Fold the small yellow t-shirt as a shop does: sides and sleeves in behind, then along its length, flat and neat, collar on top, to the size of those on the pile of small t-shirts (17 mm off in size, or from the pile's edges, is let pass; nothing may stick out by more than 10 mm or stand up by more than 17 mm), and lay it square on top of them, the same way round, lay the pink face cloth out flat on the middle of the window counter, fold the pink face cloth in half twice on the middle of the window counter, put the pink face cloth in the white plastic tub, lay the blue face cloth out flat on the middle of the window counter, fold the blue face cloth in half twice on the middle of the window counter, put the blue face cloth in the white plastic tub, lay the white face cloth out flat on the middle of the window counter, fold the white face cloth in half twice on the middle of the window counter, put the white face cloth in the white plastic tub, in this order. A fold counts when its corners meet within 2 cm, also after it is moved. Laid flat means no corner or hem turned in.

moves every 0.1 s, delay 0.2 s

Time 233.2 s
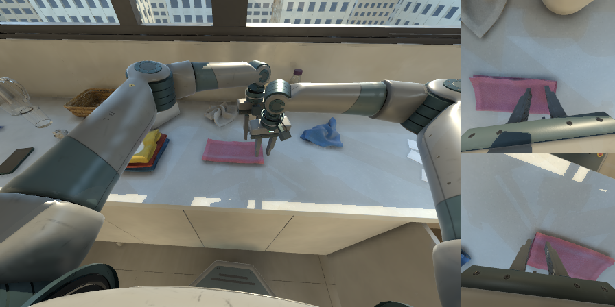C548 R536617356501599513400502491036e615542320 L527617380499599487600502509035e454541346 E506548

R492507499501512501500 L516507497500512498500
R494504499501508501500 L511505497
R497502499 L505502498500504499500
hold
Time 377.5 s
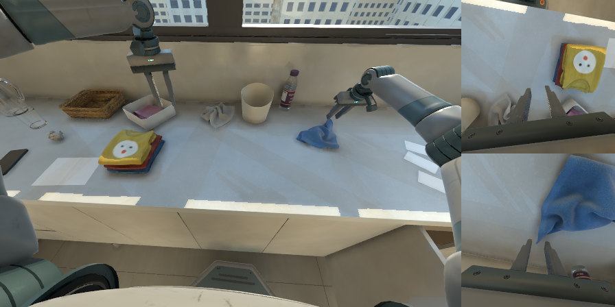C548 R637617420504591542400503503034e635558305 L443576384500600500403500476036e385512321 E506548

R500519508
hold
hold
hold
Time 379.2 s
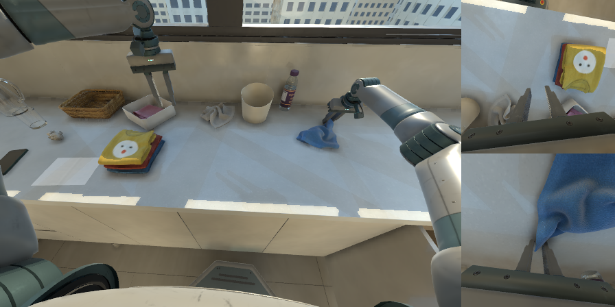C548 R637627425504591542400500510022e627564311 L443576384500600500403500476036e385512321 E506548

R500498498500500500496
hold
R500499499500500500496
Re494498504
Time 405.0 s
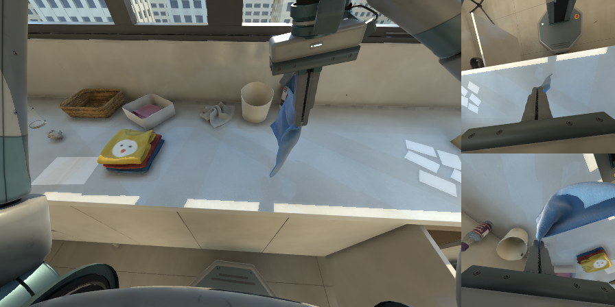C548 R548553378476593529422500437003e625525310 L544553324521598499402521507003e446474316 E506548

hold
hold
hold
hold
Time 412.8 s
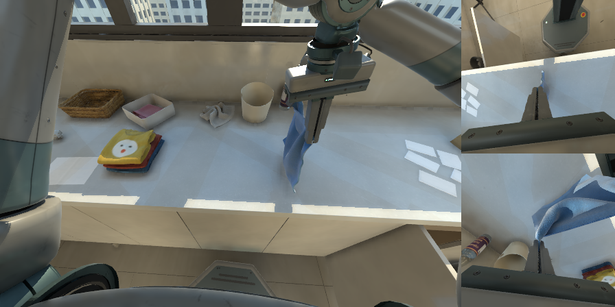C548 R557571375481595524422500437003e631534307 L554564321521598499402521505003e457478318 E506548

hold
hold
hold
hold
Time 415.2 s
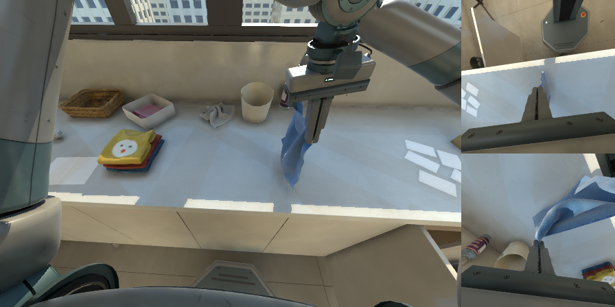C548 R557571375481595524422500437003e631534307 L554564321521598499402521505003e457478318 E506548

hold
hold
hold
hold
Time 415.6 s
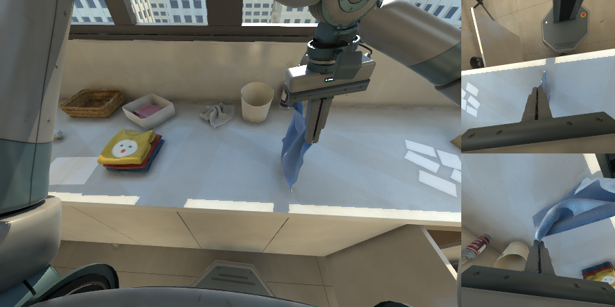C548 R557571375481595524422500437003e631534307 L554564321521598499402521505003e457478318 E506548

hold
hold
hold
hold
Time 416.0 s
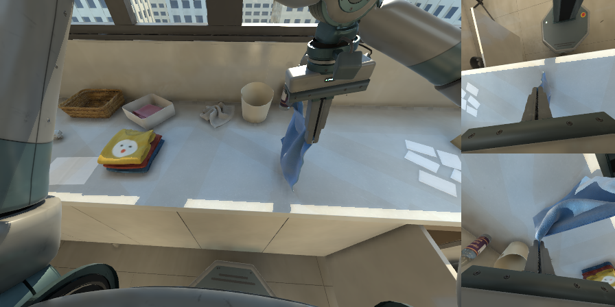C548 R557571375481595524422500437003e631534307 L554564321521598499402521505003e457478318 E506548

hold
hold
hold
hold
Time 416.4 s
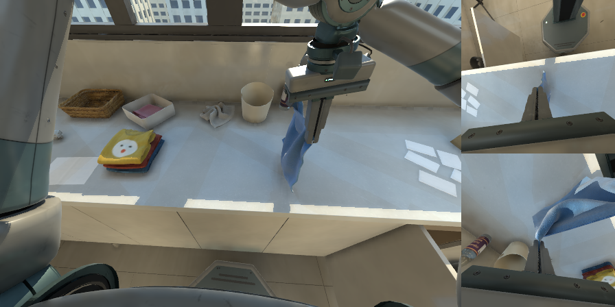C548 R557571375481595524422500437003e631534307 L554564321521598499402521505003e457478318 E506548

hold
hold
hold
hold
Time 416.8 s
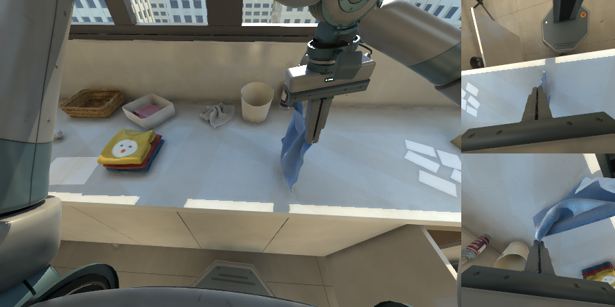C548 R557571375481595524422500437003e631534307 L554564321521598499402521505003e457478318 E506548

hold
hold
R465509503499500499500e477499518 L465508502e470499502
R431521507498500499500e453501535 L430521506500500498500e436502506
R400541510498500498500e430509548 L400543509500500496500e405512510
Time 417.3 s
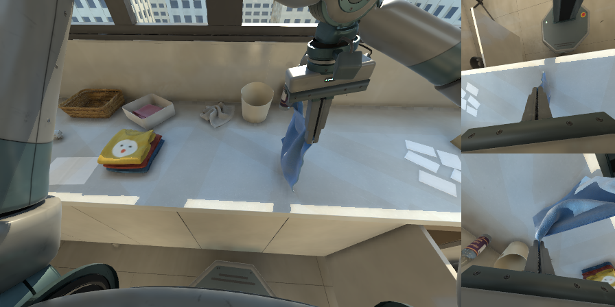C548 R557571375481595524422500437003e631534307 L554564321521598499402521505003e457478318 E506548

R388556511498500498500e422520548 L388561510499500493500e395527513
R394568509498500498500 L394575508499500492500
R406569507499500499500 L406578506499500490500
R422564505499500499500 L422573503499500490500
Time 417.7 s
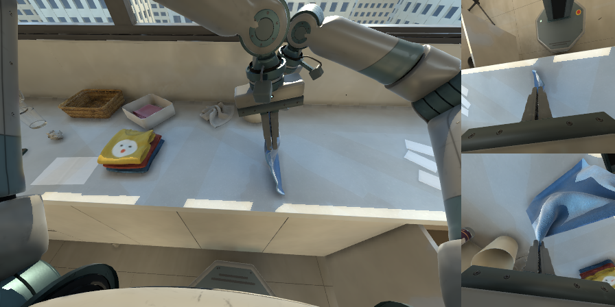C548 R530582379483596522422500437003e612535321 L527576324526597499404526505003e430481321 E506548

R433557504499500499500 L433564501500500489500e409574500
R444548503499500499500 L444554501500499489500e413584493
R451541503498500499500 L451547502500499489500e419583484
R457534503498500499500 L457540503500499490500e430577476
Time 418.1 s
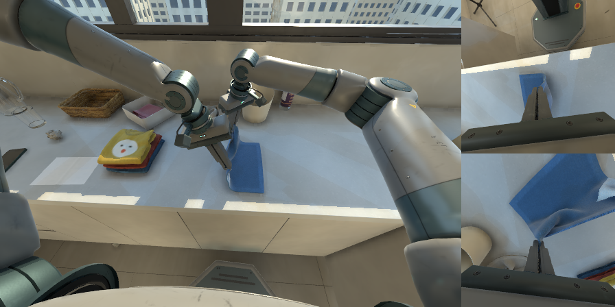C548 R501605381485597519422501437003e587546331 L499601327538592498408538505003e398500322 E506548

R462529503498500499500 L462534503500500491500e440564470
R468524502499500499500 L467527502500500492500
R473520501498500499500 L471522502500500492500
R478515501498500499500 L477517501500500493500e469532472
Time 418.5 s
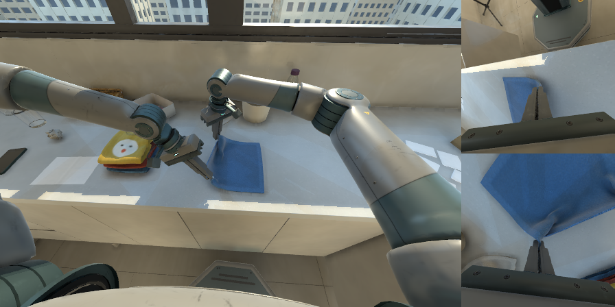C548 R486618382487598516422501437003e571553333 L483616328549587497413549504003e373526316 E506548

R483511500498500499500 L483512501500500495500e476530477
R490507500 L490507500
R496503499
hold
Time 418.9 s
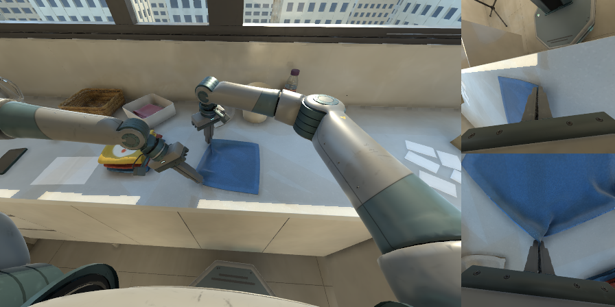C548 R477624383489598514423500437003e560557334 L474623329557582497418557504003e361538306 E506548

hold
R501498499 L501499499
hold
hold
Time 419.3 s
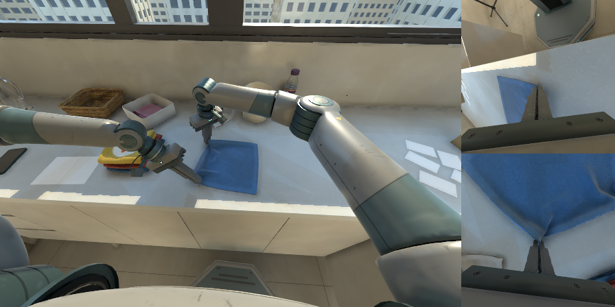C548 R476625383489598514423500437003e558557334 L473624329557582497418557504003e359540304 E506548

R501498499
R502498499
hold
hold
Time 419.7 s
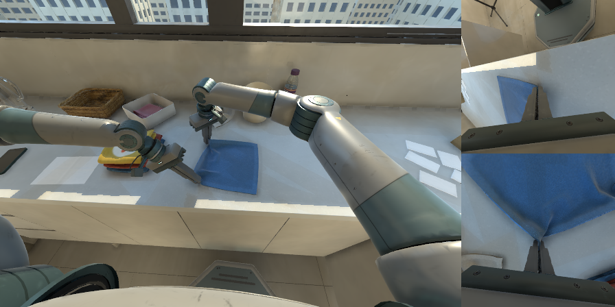C548 R476625383489598514423500437003e558557334 L473624329557582497418557504003e359540304 E506548

hold
R500499500500500500510 L500498498500500500510
R500499500500500500517 L498498497500500500515
R499499501 L496497497
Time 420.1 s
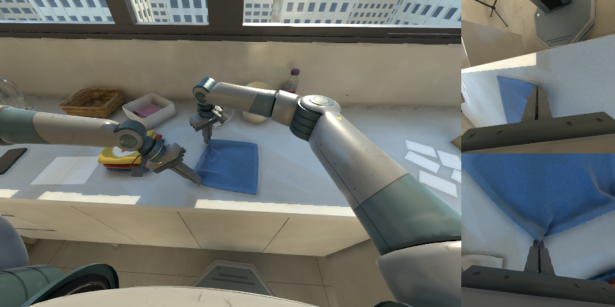C548 R476625384489598514423500437003e559557334 L473624329557582497418557504004e359540304 E506548

R499498501500500500506 L494497497500500500506
R497497502499501500500 L492496497500500501500
R497494503 L490495498500500503503
R495490505499502499500 L486494499501501505500
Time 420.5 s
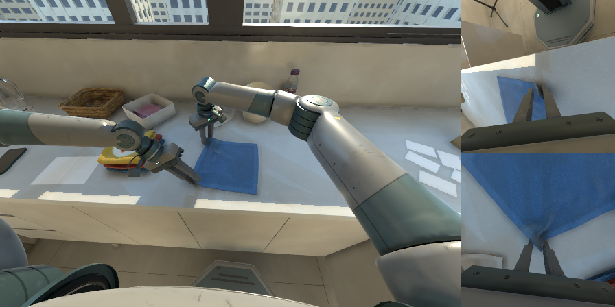C548 R475625384489599514423500437026e558557334 L471623329557582497418557504024e358541303 E506548

R494485505499503499504 L483494499501501507503
R494482505499504499500 L483492499501501508500
R495480504498504499500e482484498 L485491499500501508500
R497480502497507498500e480486497 L491489499500501510500
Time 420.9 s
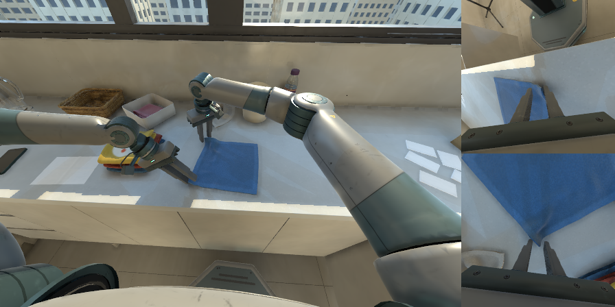C548 R474621386491599512421500439030e554555333 L466622328552585497415552505030e356539300 E506548

R500481500496511498500e480486498 L495488499501501513500
R500483498495515497500 L499485498501502515500
R501483498495516497500 L500483498501502515500
R501484497495517497500 L501481498501502515500
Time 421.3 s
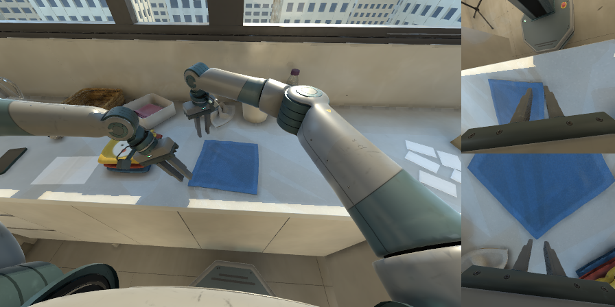C548 R472615387493599509416499446030e548551333 L463618329542591497409542507030e358535301 E506548

R501485496495516497500 L500481498501501515500
R501486496495517498500 L500482498501501515500e530468521
R501487496496517498500 L501484498502501515500
R501489496497518498500 L502486498501501513500
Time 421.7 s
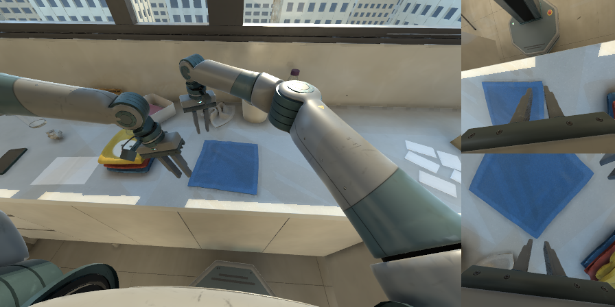C548 R472611387498600503407500464030e542547332 L462613328525597498404525509030e366526308 E506548

R501491496498518499500 L503488497501501511500
R502493496499519500500 L505490497501501509500
R503493496500519500500 L507491497501500508500
R504494496500520500500 L509492497501500508500
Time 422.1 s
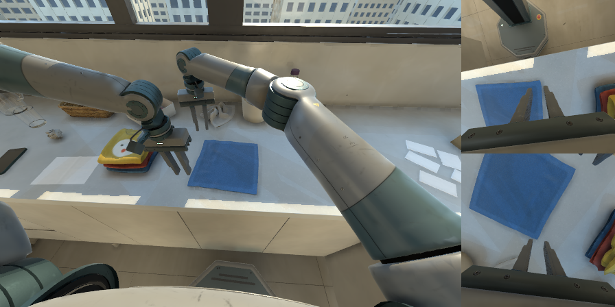C548 R472607386500600500401500484030e537545331 L463608328510599499401510510030e375515314 E506548

R505495496500519500500 L510493497501500507500
R504497496500513500500 L508495498500500505500
hold
R501499498 L502499499500500501500
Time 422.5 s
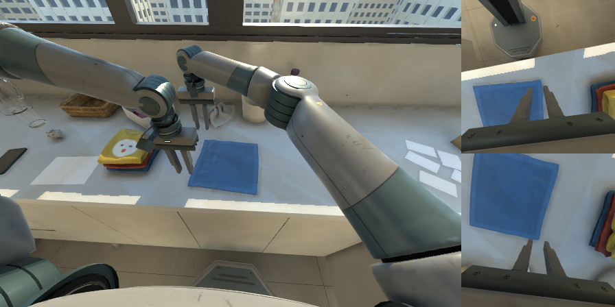C548 R473605385500600500400500507030e538544331 L465605327501600500401501510030e384510319 E506548

hold
hold
hold
hold
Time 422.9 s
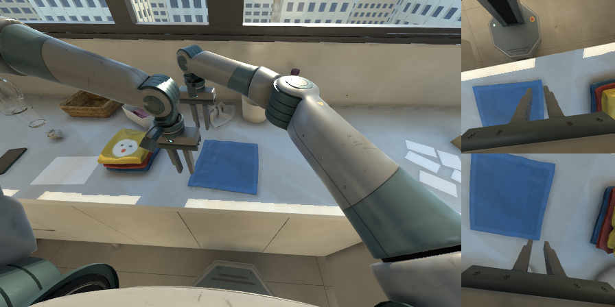C548 R473605385500600500400500510030e539544331 L466605327500600500401500510030e387508320 E506548

hold
R502499498 L502499499
R502499497
L503499499
hold
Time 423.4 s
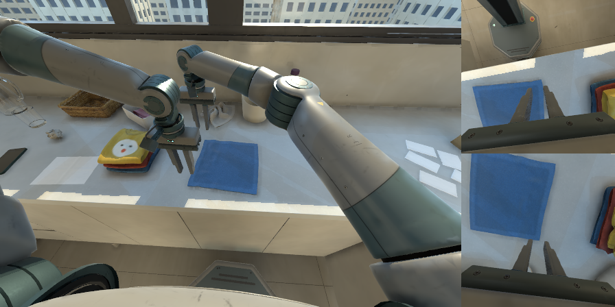C548 R473605385500600499400500510030e539544331 L466605327500600500401500510030e387508320 E506548

hold
hold
hold
hold
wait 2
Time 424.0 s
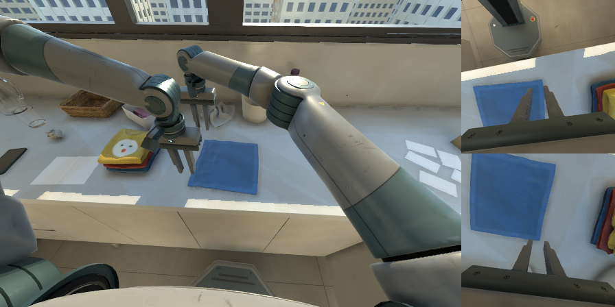C548 R474605384500600499400500510030e540545331 L466605327500600500401500510030e388508321 E506548

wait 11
R503503499 L501503499
R504508499501501500500e501503501 L502508500
R506514499 L503514501500501500500
R507517499500501500500 L503517501
R507520499500501500500 L503520501500501500500
R507521498500502500500 L503521501500501500500
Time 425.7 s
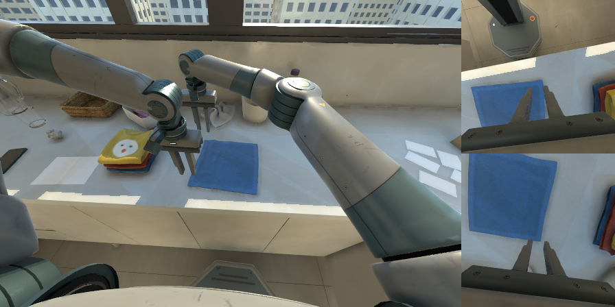C548 R475609385501600500401501510030e541545332 L467609328500600500401500511030e388510322 E506548

R505522498 L502523501500502500500
R505524498500502500497 L502524501e506513509
R503525499500501501497 L502525500e505514509
R502524499 L501524500
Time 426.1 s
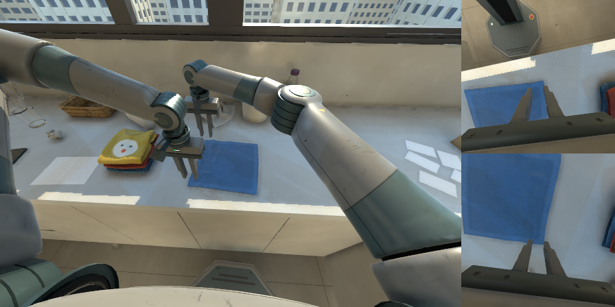C548 R476616384501600500401501512029e543550332 L467616328500600500401500512030e390514325 E506548

R502521498 L501521499
R501517498500500500500 L501517499
R501512499 L501513498
R501509499 L501509498
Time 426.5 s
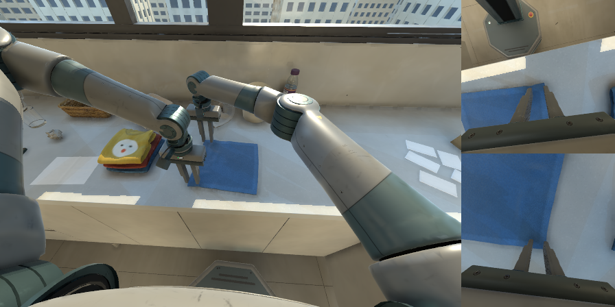C548 R477625384500600500401500513027e544555332 L468624328500600500401500513030e392519328 E506548

hold
L501502499500500500497
hold
L500501499
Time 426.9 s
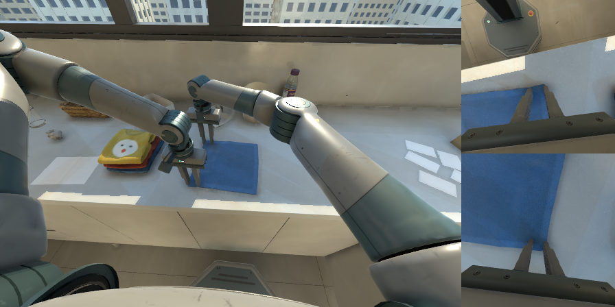C548 R477627385500600500401500513027e544557332 L468627329500600500401500513030e392522329 E506548

hold
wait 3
R502501498500500500496 L501501499500500501496
R503501498 L502501499
R505501498 L504501499500500501496
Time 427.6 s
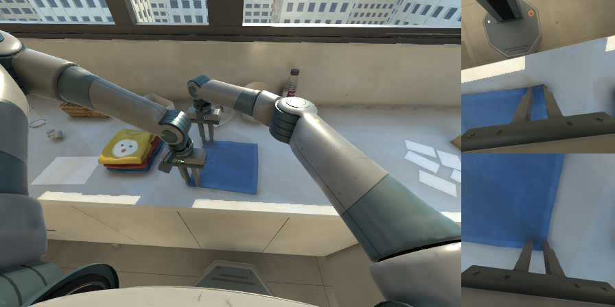C548 R477627385500600500401500513027e544557332 L468627329501600500401501513027e392522329 E506548

R505501498 L505501499
R506501498 L505501498500500500496
R506501498 L505501498
R506501498500500500496 L504501498500500500496
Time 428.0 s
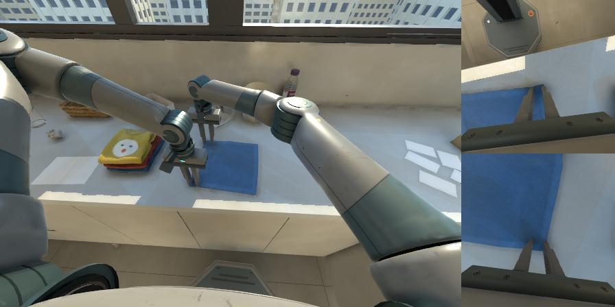C548 R477627385500600500401500513027e545557332 L469627329500600500401500513020e393521330 E506548

R505501498 L504501498
R505501498500500500496 L504501498500500500496
R505501498 L505501498
R504501499500500500496 L504501499500500500497
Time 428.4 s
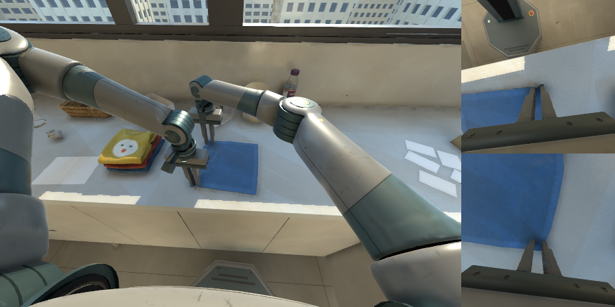C548 R479627384500600500401500513019e547558333 L470627328500600500401500513013e394521330 E506548

hold
R502501499500500500497 L501501499500500500497
hold
R502501499500500500497
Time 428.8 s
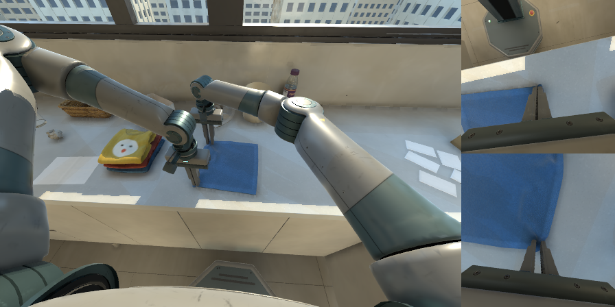C548 R479627384500600500401500513012e548558333 L471627328500600500401500513001e395521331 E506548

hold
hold
L501497499
R502501499500500500497 L501493499
L501487499
